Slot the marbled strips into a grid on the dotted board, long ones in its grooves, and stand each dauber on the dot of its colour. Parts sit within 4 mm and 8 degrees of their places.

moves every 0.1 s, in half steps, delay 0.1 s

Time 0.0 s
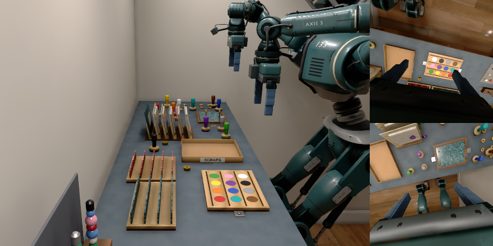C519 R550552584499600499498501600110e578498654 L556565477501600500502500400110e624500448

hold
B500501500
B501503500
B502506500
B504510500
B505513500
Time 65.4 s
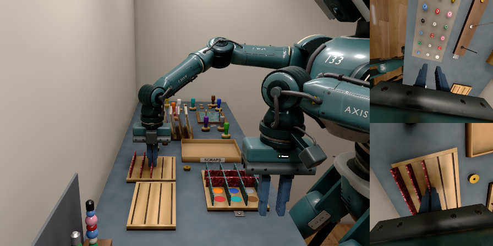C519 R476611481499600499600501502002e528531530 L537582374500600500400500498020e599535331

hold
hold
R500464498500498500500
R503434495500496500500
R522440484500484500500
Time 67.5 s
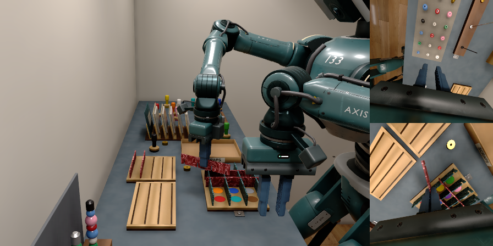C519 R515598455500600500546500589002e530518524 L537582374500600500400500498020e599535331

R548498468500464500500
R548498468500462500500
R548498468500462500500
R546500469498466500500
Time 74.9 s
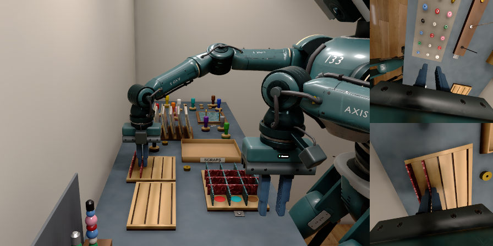C519 R469611481500600500600500502003e528536523 L537582374500600500400500498020e599535331

hold
R500464500
R504434499500496500500
R524440498498484500500
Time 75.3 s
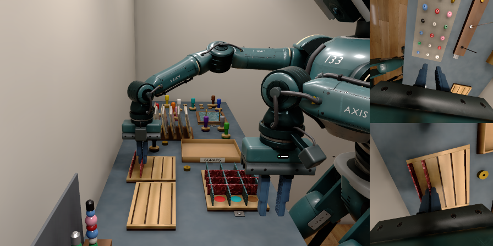C519 R469606481499600500600501502002e528534523 L537582374500600500400500498020e599535331

R544470495500470500500
R552488496500464500500
R554494494500464500500e507472531
R554496494500462500500e508474527
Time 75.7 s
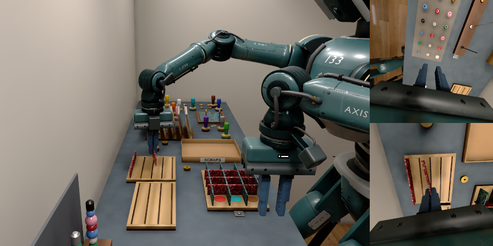C519 R478600480499600499597501524002e529526531 L537582374500600500400500498020e599535331

R554498494500462498500
R552498494500464498500
R552496494500464500500
R552496494500464500500
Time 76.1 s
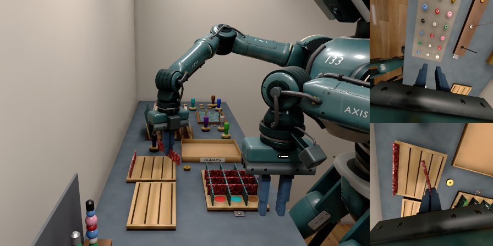C519 R490600479499600499587501550002e531521537 L537582374500600500400500498020e599535331

R554498494500462500500
R554498494500462500500
R552496496500464500500
R552496496502464498500
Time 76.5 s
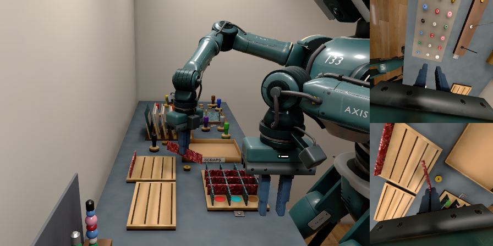C519 R503599477498600499566502575002e533518542 L537582374500600500400500498020e599535331

R554498494502464498500
R554498494500464500500e505486505
R552496494500464500500
R552496494500464500500
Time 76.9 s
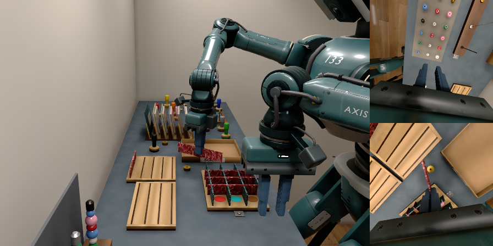C519 R514598476499600500543501590002e534516543 L537582374500600500400500498020e599535331

R554498494500462500500
R554498494500462500500
R554498494500464498500
R550500494500466498500
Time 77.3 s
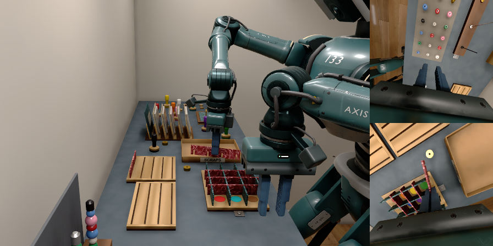C519 R526598475499600499517501599002e534515544 L537582374500600500400500498020e599535331

R544504495500468500500
R532514495500478500500
R518520497502488500500
R508516499
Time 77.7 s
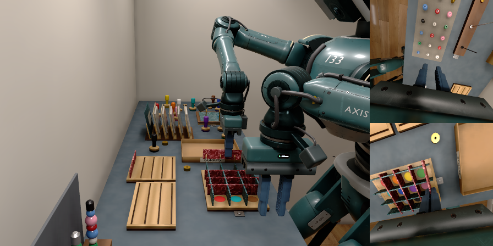C519 R533600474499600499500501600002e534515543 L537582374500600500400500498020e599535331

hold
hold
hold
R498508500498500500500
R496516501e498506502
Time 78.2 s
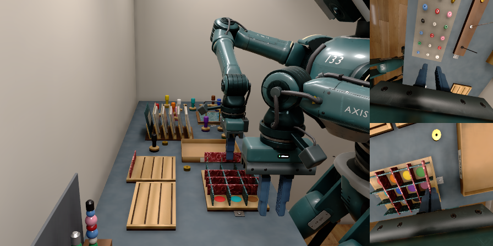C519 R534601474499600500499500600002e533516542 L537582374500600500400500498020e599535331

R498522502e497506496
R500522500e497506492
R500520500
R500516500
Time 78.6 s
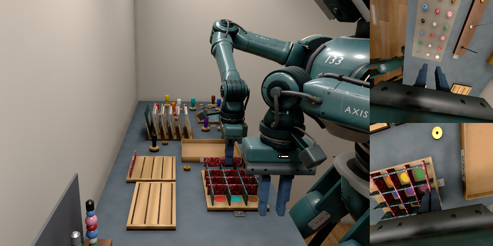C519 R533606474499600499499501600002e532518541 L537582374500600500400500498020e599535331

hold
R500502500500498498500
hold
R500500500500500500500
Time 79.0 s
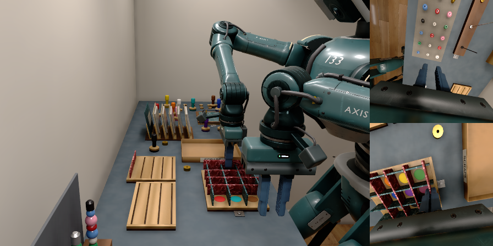C519 R533607474500600499498501600002e532519541 L537582374500600500400500498020e599535331

hold
hold
R500508500
R500514500
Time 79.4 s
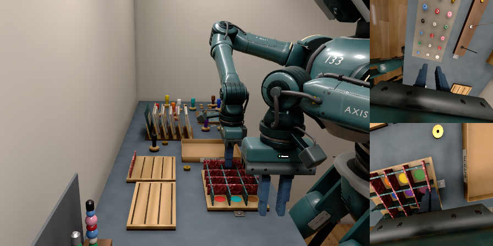C519 R533608474499600499498501600002e532519541 L537582374500600500400500498020e599535331

R500514500
R500510500500500500518
R500506500
hold
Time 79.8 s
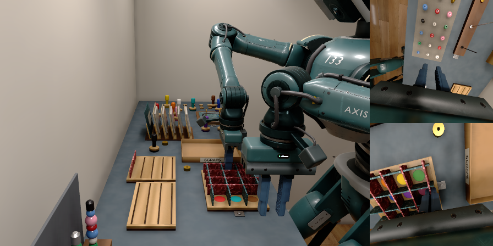C519 R533610474499600499498501600007e532521541 L537582374500600500400500498020e599535331

hold
hold
hold
R498468500
R492438501500504500500
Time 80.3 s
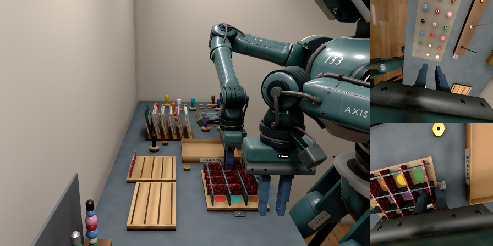C519 R533610474500600499498501600020e532519541 L537582374500600500400500498020e599535331

R474448502500518500500
R454476505500530500500
R442494505500534500500
R442500505500536500500
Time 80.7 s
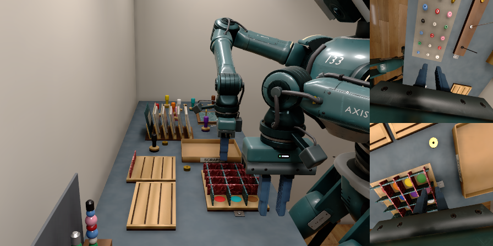C519 R528601475499600499510501599020e534516544 L537582374500600500400500498020e599535331

R444502507500536500500e497502496
R442504507500536500500e497502492
R442504505500536500500
R442504505500536500500
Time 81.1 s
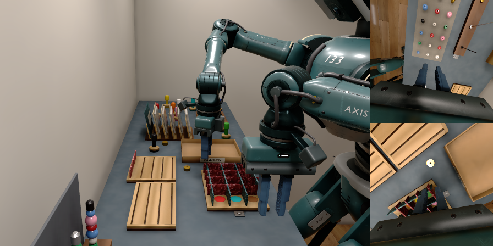C519 R515601476499600499537501593020e533517543 L537582374500600500400500498020e599535331

R442502507500536500500
R442504507500536500500
R442504505500536502500
R444502505500536502500
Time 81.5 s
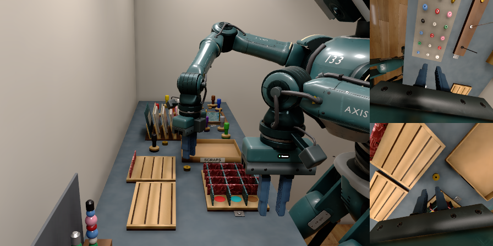C519 R502602477500600499561501580020e532520541 L537582374500600500400500498020e599535331

R444502507500536500500
R442502505500536500500
R444504505500536500500
R444504505500536500500
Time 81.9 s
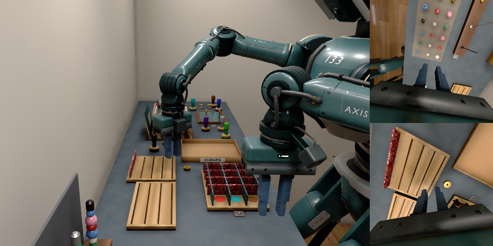C519 R490602478500600499580501560020e530523537 L537582374500600500400500498020e599535331

R442502505500536500500
R442502505500536502500
R442502507500536502500
R444504505500534500500
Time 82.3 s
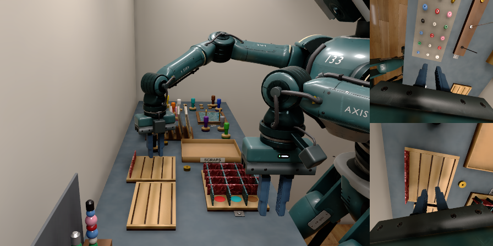C519 R477603479500600499593501536020e529528531 L537582374500600500400500498020e599535331

R444504505500534500500
R448504504500534502500
R458502505500526502500
R470500503500518502500
